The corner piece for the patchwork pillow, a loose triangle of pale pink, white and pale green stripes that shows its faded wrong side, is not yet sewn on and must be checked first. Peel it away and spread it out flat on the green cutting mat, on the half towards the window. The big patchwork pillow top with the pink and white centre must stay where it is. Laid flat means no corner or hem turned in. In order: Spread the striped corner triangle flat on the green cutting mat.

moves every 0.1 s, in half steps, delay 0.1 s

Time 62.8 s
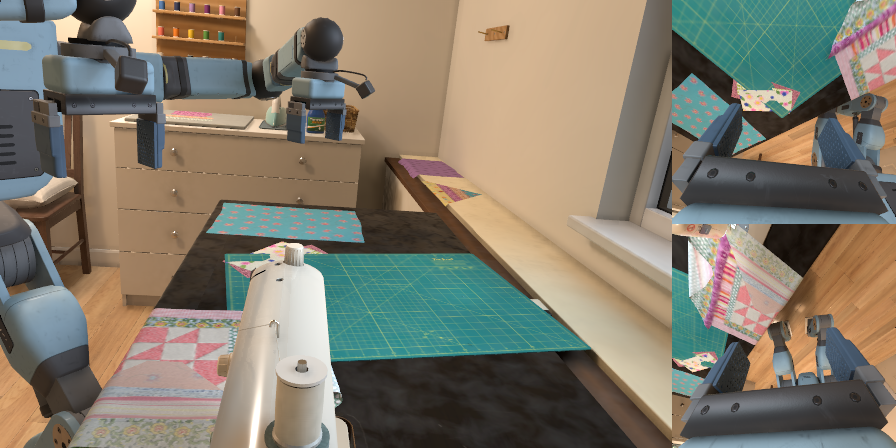C516 R440533390500600500433500425094e357498336 L493537505500600500433500426094e457514595

hold
L500504500500498500500
L502518500498492502500
L503542495497482507500e503540495
L504566487495472509500e506558489
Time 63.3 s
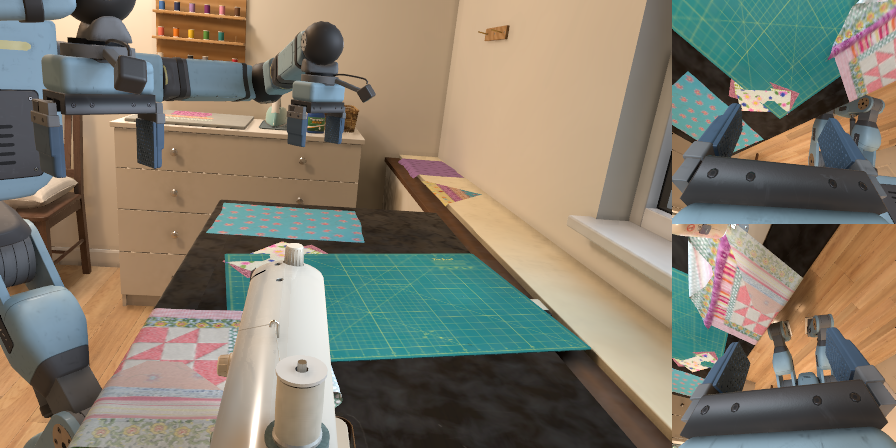C516 R440533390500600500433500425094e357498336 L493542505498600499439498421094e457519595

L502584475494466511500e509578480
L496594460496464515500e512590474
L487594445498466514500e516588461
L482586438498470512500e516580457
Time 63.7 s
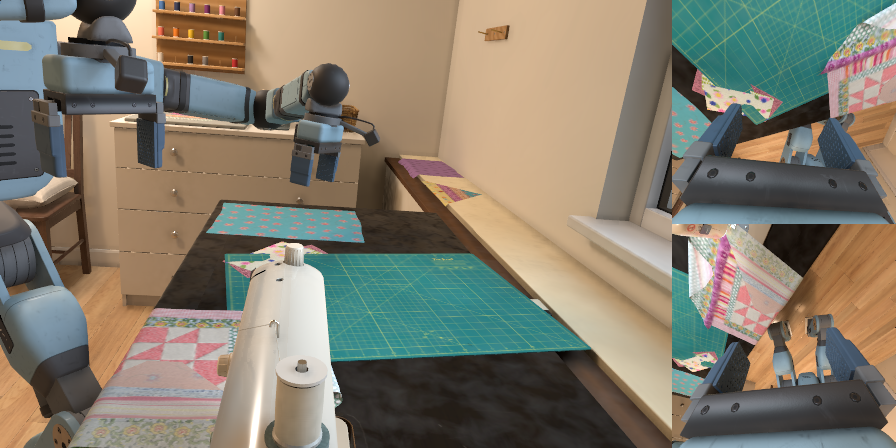C516 R440533390500600500433500425094e357498336 L493559498489599495459491409094e459532591

L478572439500476510500e514566459
L480552448501482506500e513548464
L487528468500490502500e508526476
L494510487e503508491
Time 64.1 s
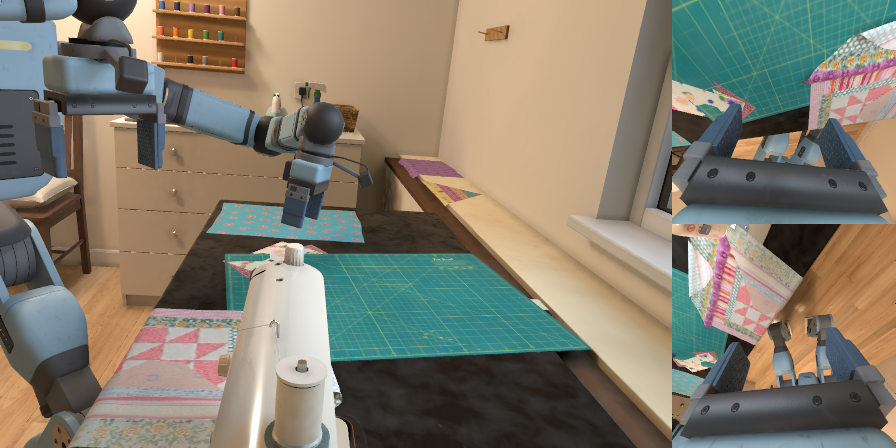C516 R440533390500600500433500425094e357498336 L488574485484598493476489403094e463548581

hold
hold
hold
R485500492 L489504483500498500496
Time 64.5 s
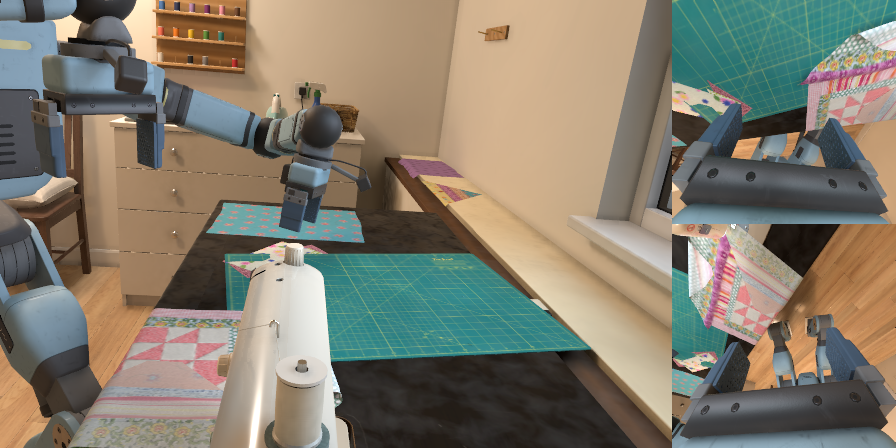C516 R440533390500600500433500425094e357498336 L488574485484598493476489403094e463549581

R467500481 L474510464502494498487
R448500468 L461516441503490495500e517534455
R435500461 L451522429503488495480e522532444
R428500456 L448522423503488495500e524530436
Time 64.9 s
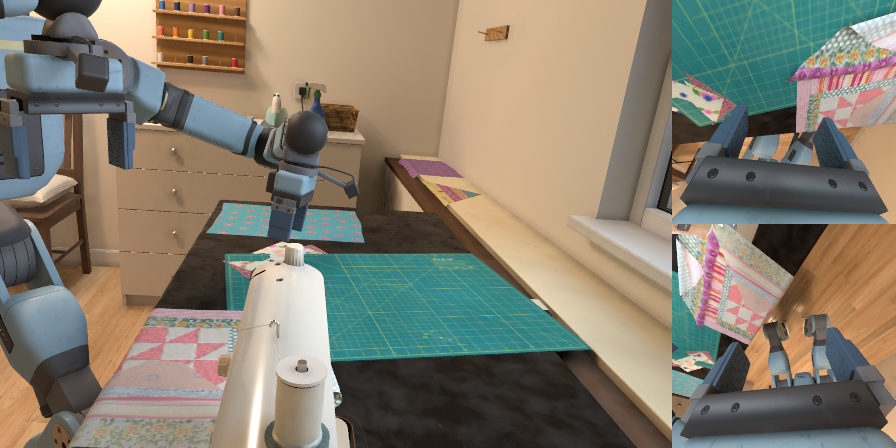C516 R431533385500600500434500425094e350498331 L482577475487599494482491402073e465554575

R427500457 L445522421503488493492e525528429
R428500456 L445524419503488493500e525524425
R433500460 L447524421503488495491e522524422
R447500470 L445524421503488495500e522518418
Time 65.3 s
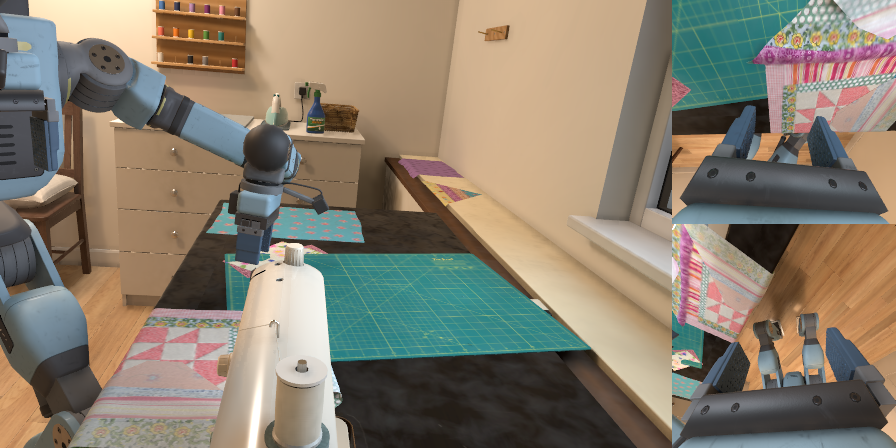C516 R415533376500600500433500425094e335499321 L470582458492600496491495401056e470560559

R464500479 L445524419503488493492e519518414
R482500489 L447522421503488493500e516512410
L445524421503488495491e514510409
L445524421503488495500e512504409
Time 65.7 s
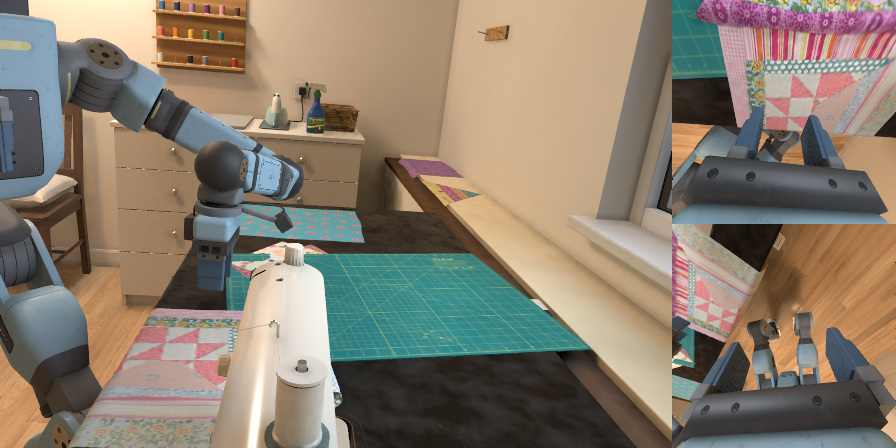C516 R409533372500600500433500425094e326500317 L456588438497600499501499400039e475564534

L448528423501490496493e506502410
L448532425500494498500e495514416
L451536431500498500496
L461530445
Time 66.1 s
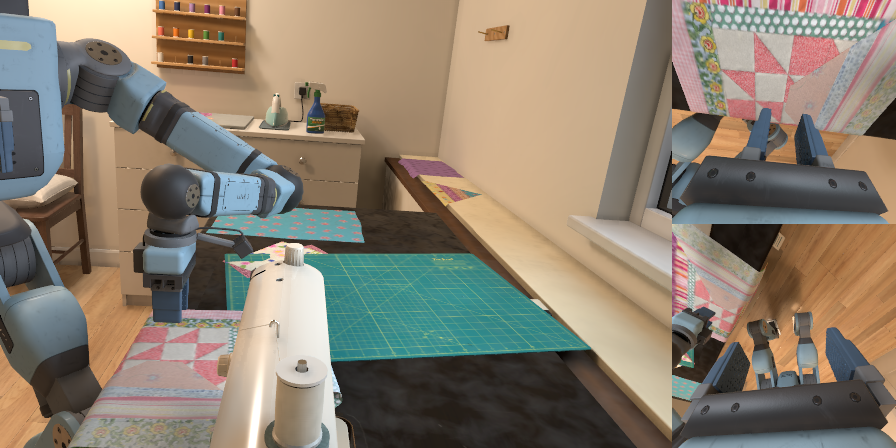C516 R409533372500600500433500425094e326500317 L446594423499600500506500400028e476566519

L472522464500500500500
L487510482
L495504495
hold
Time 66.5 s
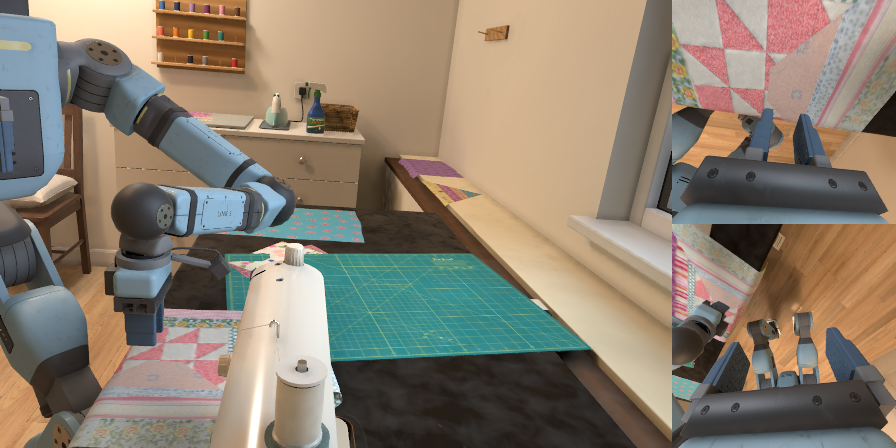C516 R409533372500600500433500425094e326500317 L441598416500600500506500400028e473570509

hold
hold
hold
L508512501
L516528500
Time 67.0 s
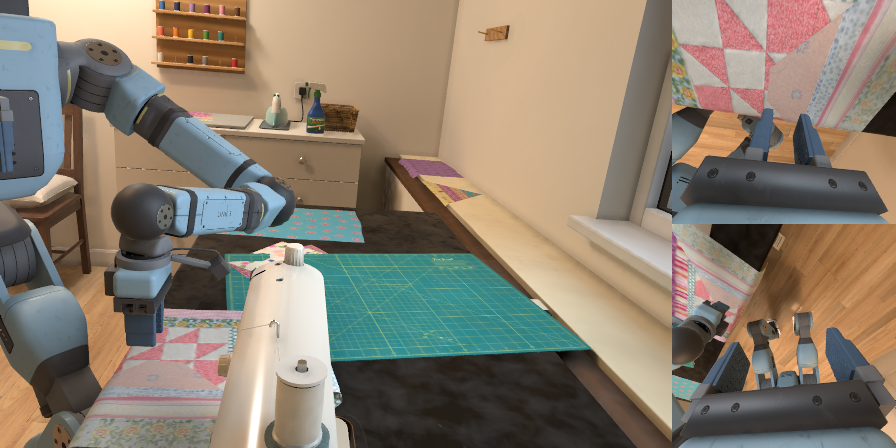C516 R409533372500600500433500425094e326500317 L441599416500600500506500400028e472570510

L520538501
L520540501
L514536500
L506528499
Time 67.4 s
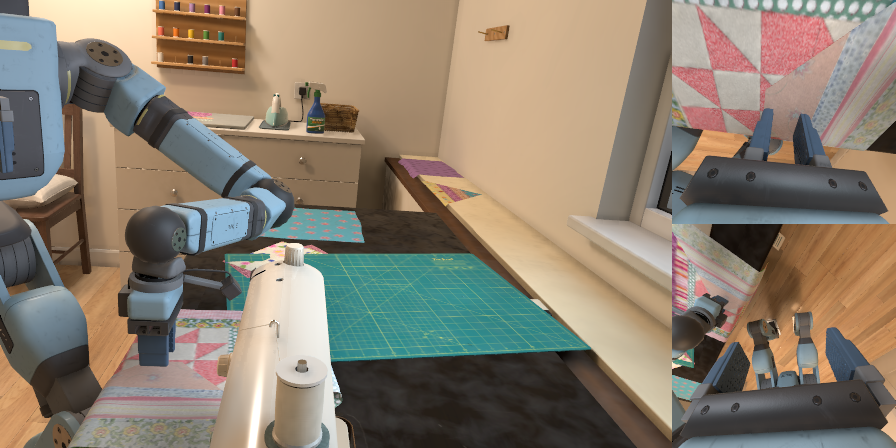C516 R409533372500600500433500425094e326500317 L445607416499600500506500400028e472572512

L502522500
L500516500
L500508500
hold
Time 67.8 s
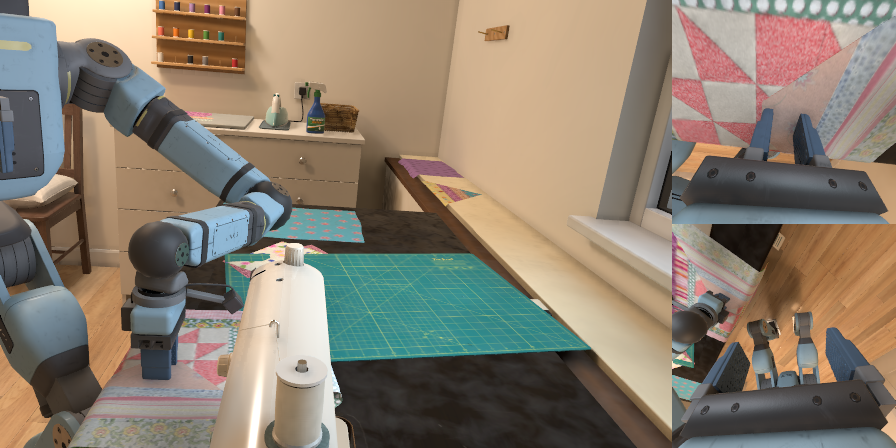C516 R409533372500600500433500425094e326500317 L446611416500600500506500400028e471574513

hold
L498504498
L498506498500500498500
hold
hold
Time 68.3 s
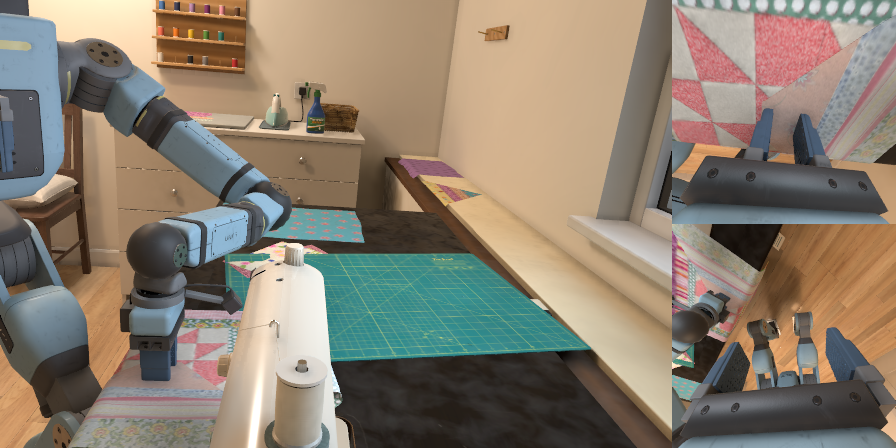C516 R409533372500600500433500425094e326500317 L445611416501600500506500400028e471574512

L500506500500500500490
L498506500500500500490
L498506500500500500490
L500506500500500500490
L500506500500500500491
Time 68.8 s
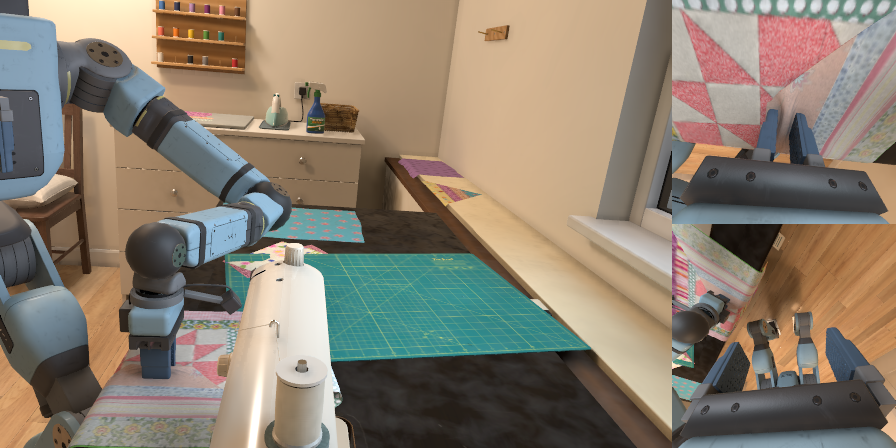C516 R409533372500600500433500425094e326500317 L445611416501600500506500400018e471574512

L500506500500500500491
L500506500500500500495
L500506500500500500495
hold
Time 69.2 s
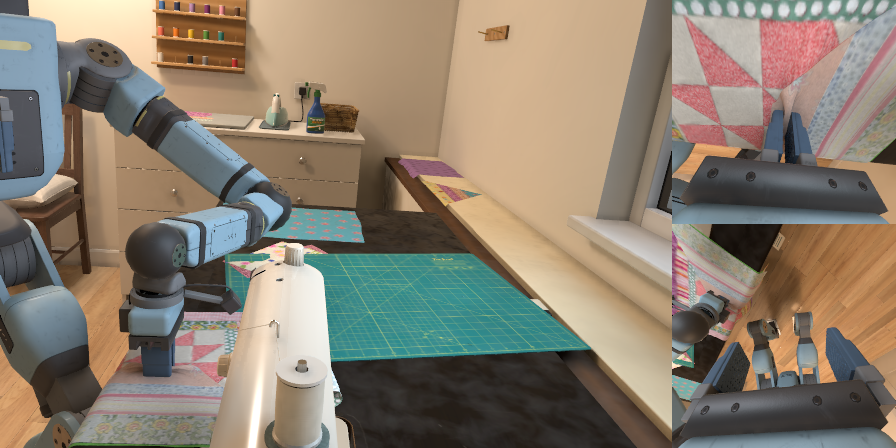C516 R409533372500600500433500425094e326500317 L445611416501600500506500400007e470574512

hold
hold
hold
L501498506500500502500
